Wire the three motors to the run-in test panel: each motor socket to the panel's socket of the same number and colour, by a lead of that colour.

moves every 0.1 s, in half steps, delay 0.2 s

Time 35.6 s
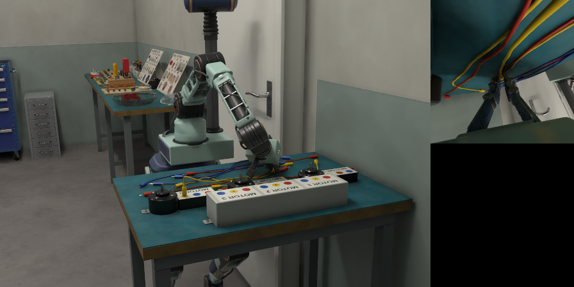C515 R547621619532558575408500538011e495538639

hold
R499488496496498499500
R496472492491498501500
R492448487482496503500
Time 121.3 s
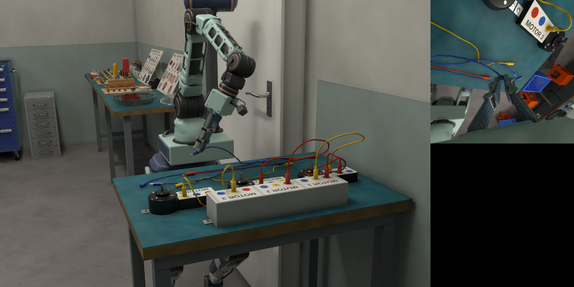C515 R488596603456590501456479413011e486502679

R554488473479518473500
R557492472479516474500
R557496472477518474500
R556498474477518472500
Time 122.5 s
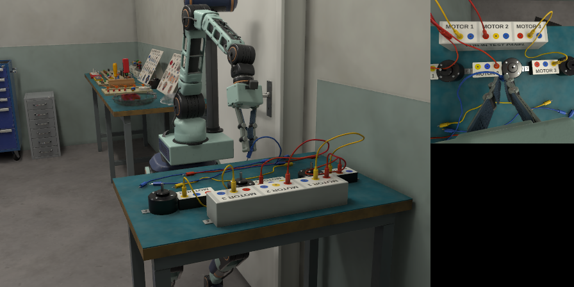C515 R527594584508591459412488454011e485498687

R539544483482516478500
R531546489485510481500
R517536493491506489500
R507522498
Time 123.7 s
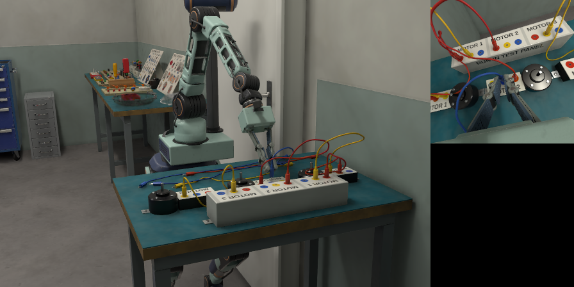C515 R538607579520579442405501468011e491500684

hold
hold
R500500500502500494500
R499502502501500490500
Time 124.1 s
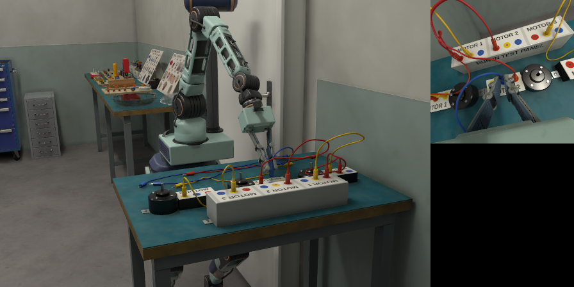C515 R538607579520579442405500468011e491500684

R497506501500500492500
R500512500
R502516501
R500516500
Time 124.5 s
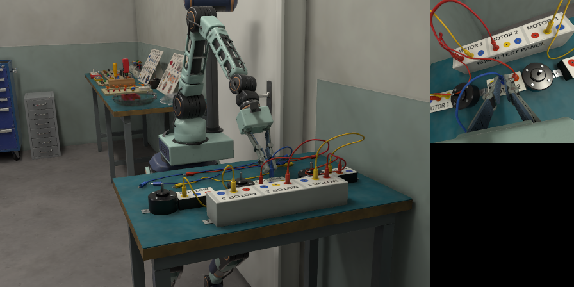C515 R538607579524579443405506468011e489500683

R500512500498500506500
R500512500497500510500
R500516500500500508500
R498524499
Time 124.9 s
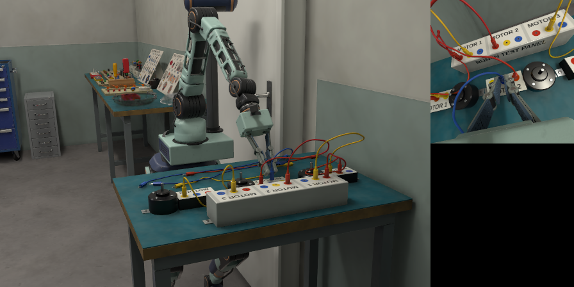C515 R538609579522578442405503468011e493501683

R498530499
R497532501
R497534503505500504500
R496536505
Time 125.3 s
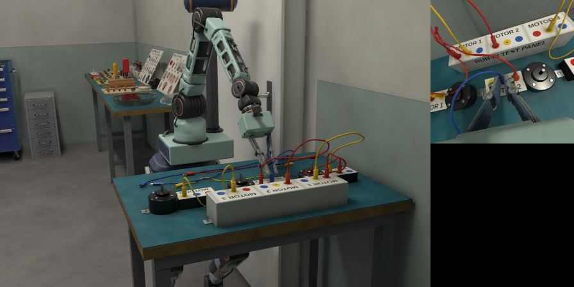C515 R538611579521577440405501468011e495501683

hold
R496528505
hold
R499526504
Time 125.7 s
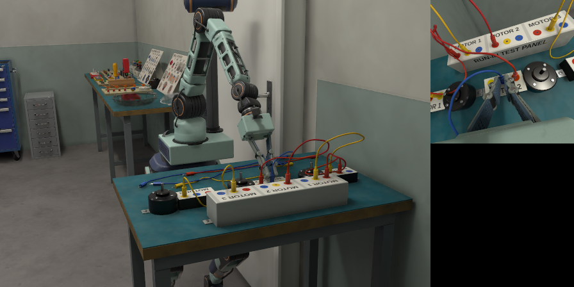C515 R538612579521577440405501468011e495502683

R499514502
R497500501
R497498501
hold
hold
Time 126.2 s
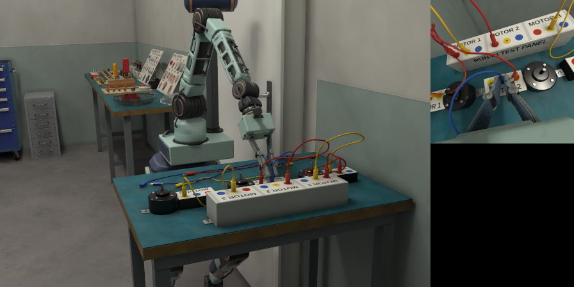C515 R538612579520579442405501468011e494502682

R499498502502502501511
hold
hold
hold
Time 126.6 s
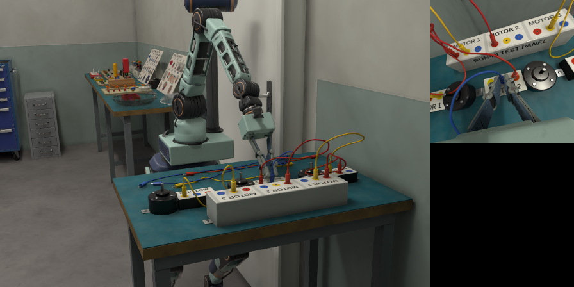C515 R538612579520579442405501469018e494502682

R499494502
R500482508502500501500
R499466516506502500500
R499450525513506498500
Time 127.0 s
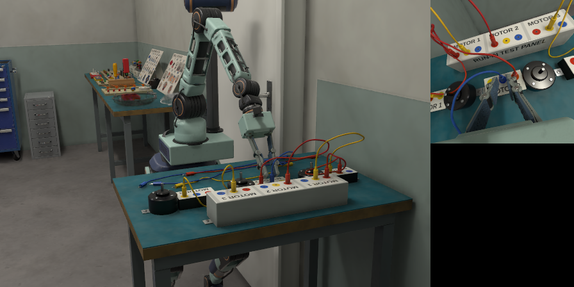C515 R538611579520580443405501469022e494501683

R499444535522512496500
R503446543529514494500
R509456553533514494500
R513468559533516494500
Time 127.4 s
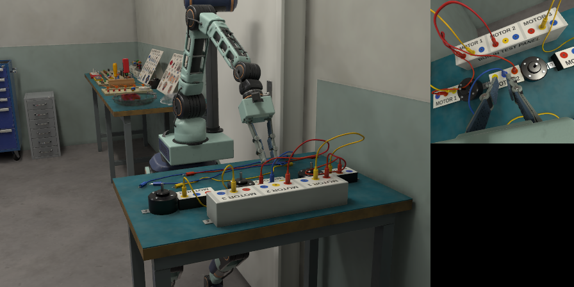C515 R538599587518587454403507476022e487498689

R516478562533516494500
R518488564535516494500
R518496564535514494500
R520504565533514494500
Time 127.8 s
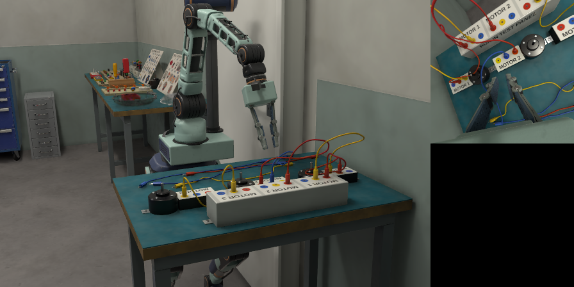C515 R541593600518595474402516490022e486497690

R520508565533516494500
R520510565535516494500
R518512562535514494500
R519516560533514494500
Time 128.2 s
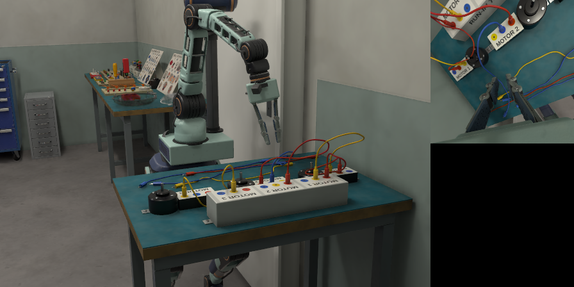C515 R545593613520598494402521504022e486498689

R519518560533516496500
R518518562533516496500
R518520562533514494500
R517524560533514494500
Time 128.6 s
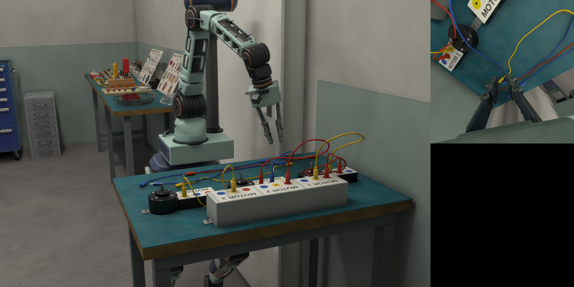C515 R550597628525595518405521523022e488499686

R518526558533516494500
R517528560533516494500
R516530557533514494500
R513532552531514495500
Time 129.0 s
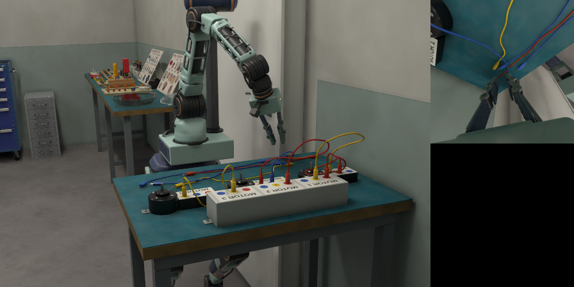C515 R553602641533587537409517539022e489501682

R510526543525512495500
R508518530516508497500
R503512516509504497500
hold
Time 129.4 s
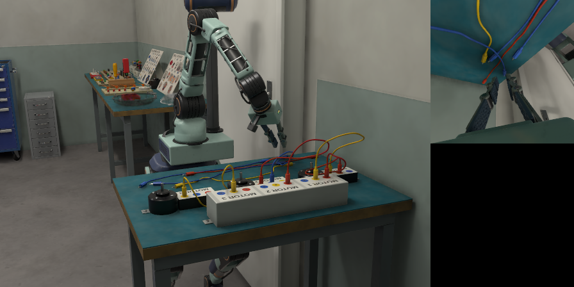C515 R556608651539578549414512549022e490503678

R500500500502500501500
hold
hold
R503504505504502499500
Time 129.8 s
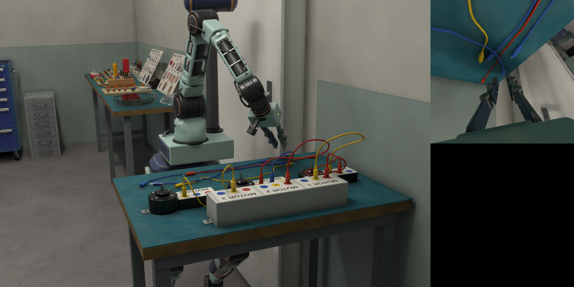C515 R556608651540576551414511550022e490503677

R505510510509504499500
R508522515516508497500
R512530521522510496500
R516536524526512496500
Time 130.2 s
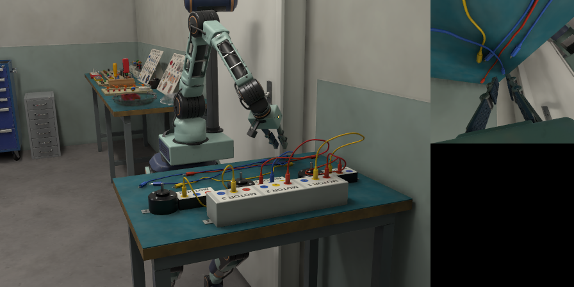C515 R557610653541574554415510552022e491504675

R516538524526512496500
R511534518518510497500
R508530513511506499500
R506520508
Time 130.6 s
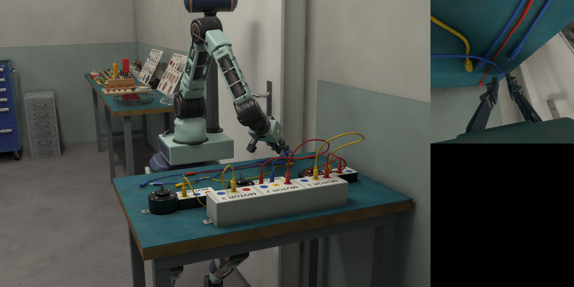C515 R560619658549561563421501561022e493511664

R503512503
hold
R499502502500500500500
R500500500500500500478
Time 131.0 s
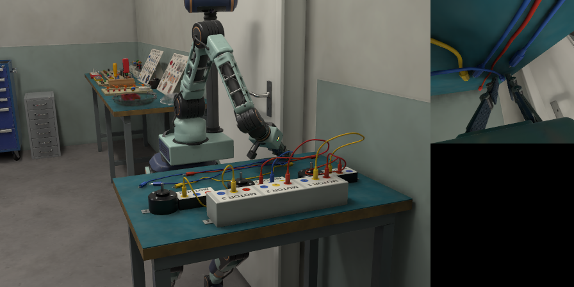C515 R561621659550559564421500562022e494513662

hold
hold
hold
hold
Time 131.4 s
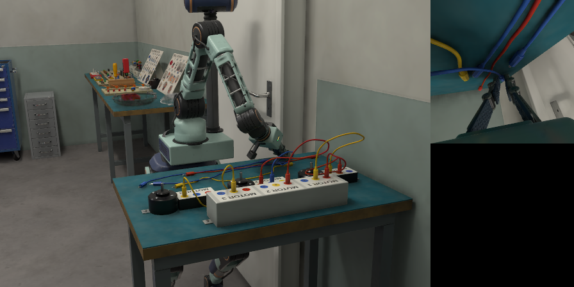C515 R561621659550559564421500562012e494513662

hold
hold
hold
R499486496497498501500
R497468491493496502500
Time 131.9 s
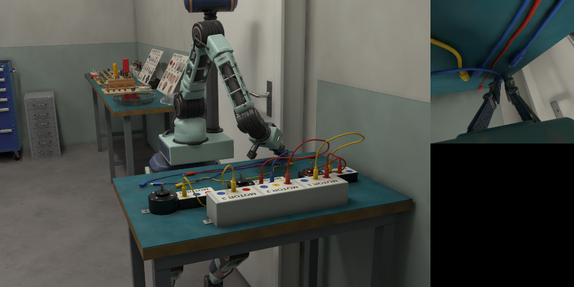C515 R561621659550559564421500562011e494513662

R495444484482494503500
R493426475475490505500
R490414464471486506500
R487414454469486507500
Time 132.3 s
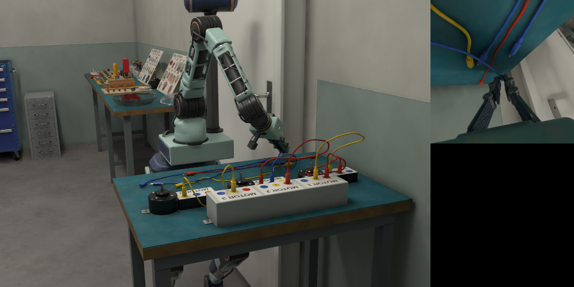C515 R560610655545568558418505558011e492506672

R484422445469486507500
R482430436469486507500
R481442427469486507500
R479452420466486508500
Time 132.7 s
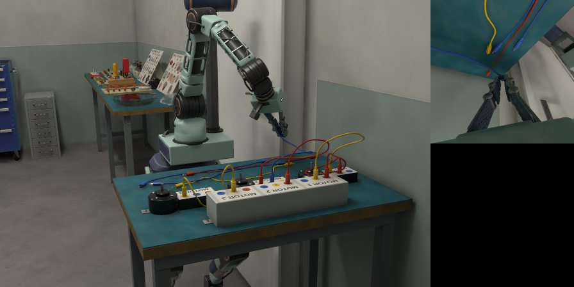C515 R557595646537581546413513548011e489501681

R476464415466484508500
R475476411466486508500
R474486408467486506500
R472490408465486506500
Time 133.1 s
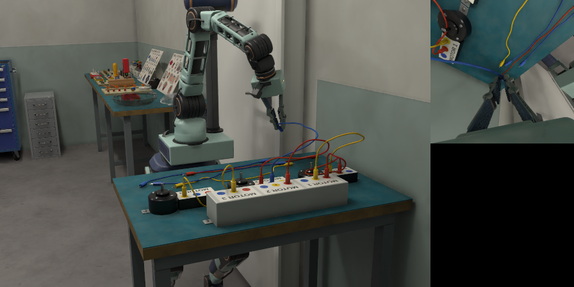C515 R552585628528592528407517533011e489500682

R472494408464486508500
R473496406464486508500
R475498406466486508500
R472498408466486508500
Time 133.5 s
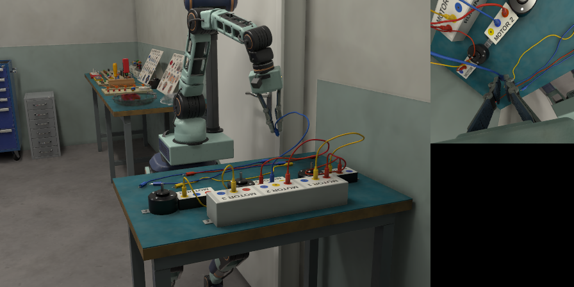C515 R546583605520598504403519516011e490502679

R472498408464486508500
R473500406465484506500
R474502408465484506500
R472504408464486508500
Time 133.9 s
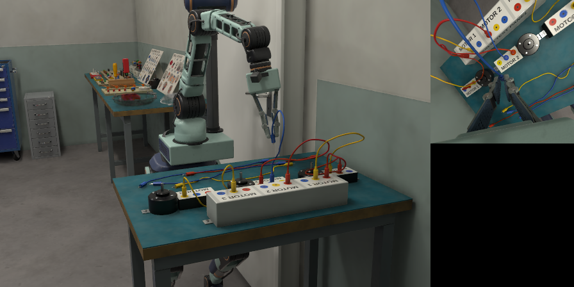C515 R540583585516597481401516501011e490503677

R472508408464486508500
R472516408467486506500
R475530413467486506500
R477540419467486506500
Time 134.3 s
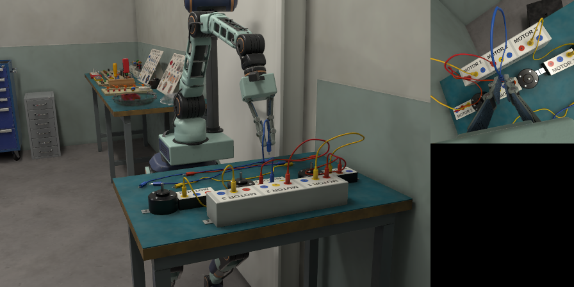C515 R534585564514590459401510487011e490505673

R482550438471488506500
R486550458478492504500
R494538479487496502500
R499524491
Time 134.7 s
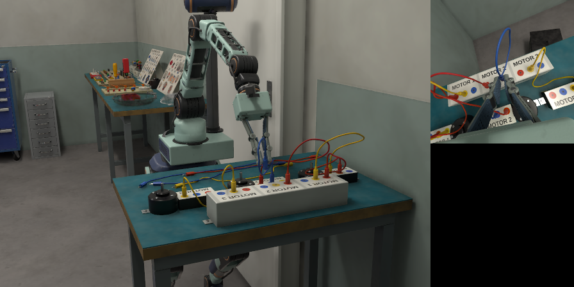C515 R530595550515580442403502477011e490508668

R501512498
R500506500500500500500
hold
hold
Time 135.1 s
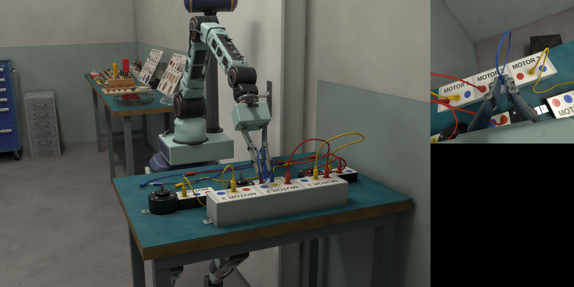C515 R529598549515579441403501476011e491508667

R499502502
R499506504503500499500
R497512501
R498514499
R502516501
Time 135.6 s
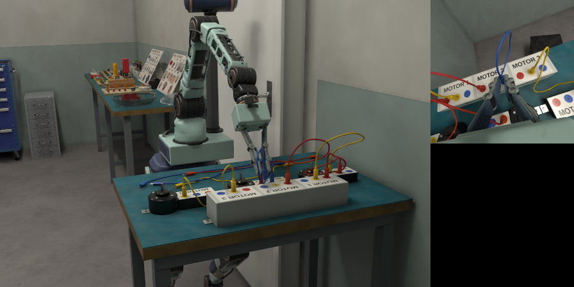C515 R529599549515579441403501476011e491509667

R501514503
R500518500
R500524500
R500528500501500503500
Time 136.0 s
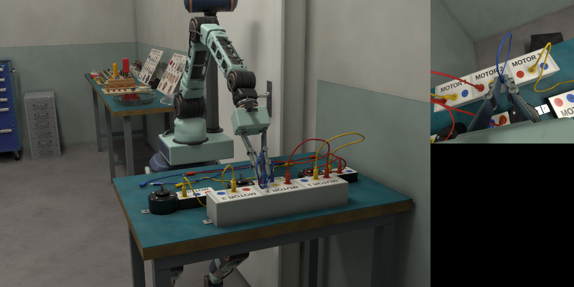C515 R529601549516579441403502476011e491509666

R499532502
R499534502
R499530502
R499528504
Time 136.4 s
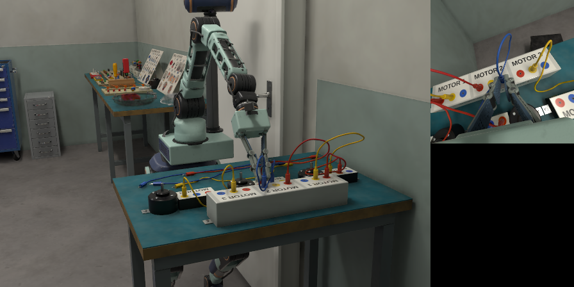C515 R529604549515578439403501476011e492510666

R499528504508500502500
hold
R499526502
R500514500
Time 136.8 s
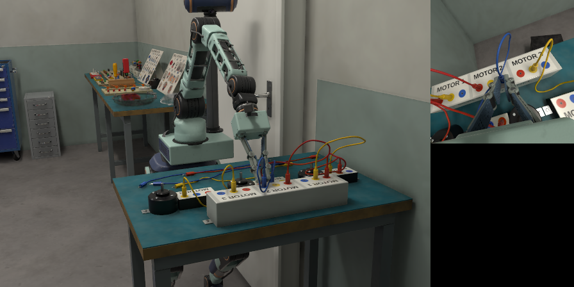C515 R529604549515578439403501476011e492510666

R500500500
R499498502
R499498502
hold
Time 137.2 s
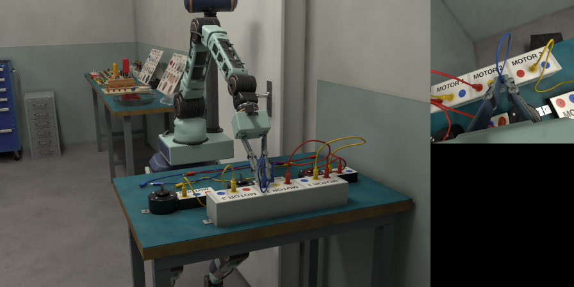C515 R529604549515580442403501476011e492510665

hold
R499498502502500501511
hold
hold
hold
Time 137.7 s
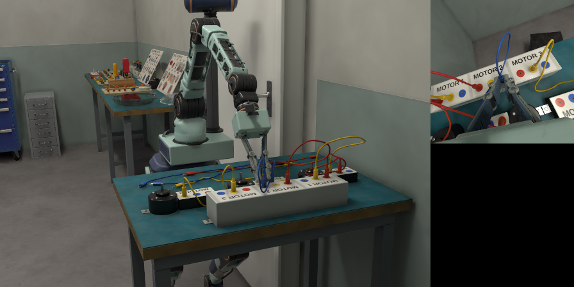C515 R529604549514580442403501476014e492510665

R499494502500498500500
R496480507502498501500
R489462515505496506500
R482446526508490513500
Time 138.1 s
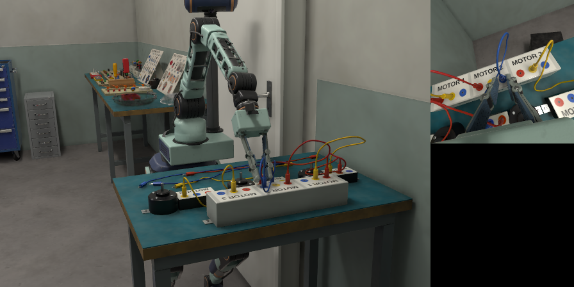C515 R529603550515580442403500476022e491510665

R469444532515486519500
R459450538520482523500
R451464541521480526500
R445478543521480527500
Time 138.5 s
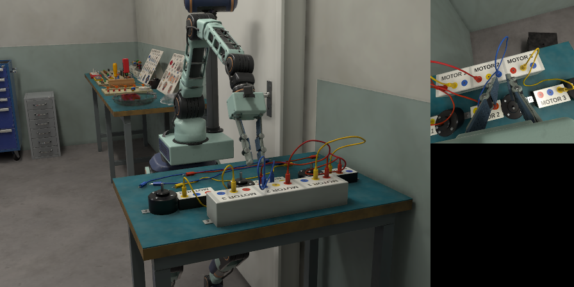C515 R523590557509587452407491465022e487506670

R445492543521480527500
R441500542523480528500
R440506544523480528500
R441512542523480526500
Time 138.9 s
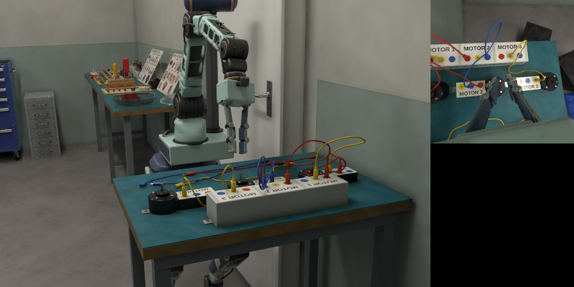C515 R511587566498594467416480449022e485505672

R441514540521480526500
R439518540521478527500
R443520541521480527500
R446522540521480527500
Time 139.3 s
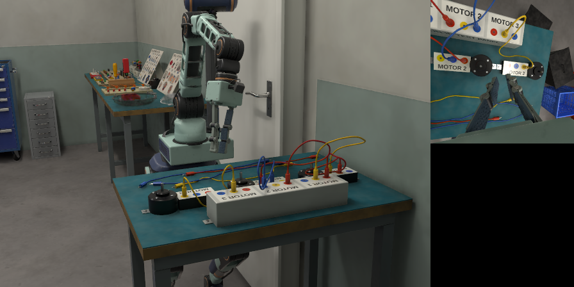C515 R498590575483597480431474433022e484504672

R446524540523480528500
R443524541523480528500
R446526540521480527500
R448526540521480526500
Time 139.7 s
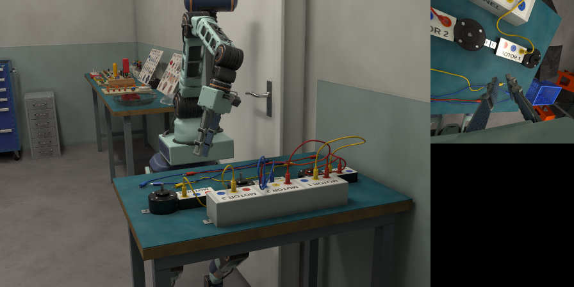C515 R485595584466594491448473419022e484505671

R450528541521480526500
R450532541521480527500
R454534540521480527500
R457536537519480525500
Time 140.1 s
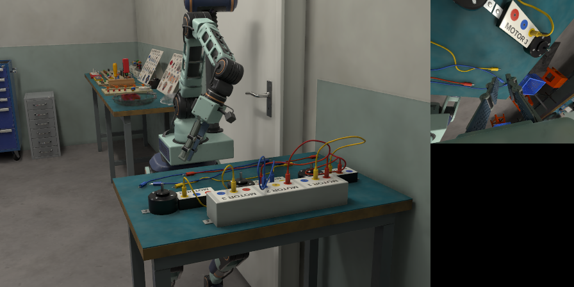C515 R474601593449586498466478408022e486505671

R465532531517484520500
R476522522512488514500
R488512513506494508500
hold
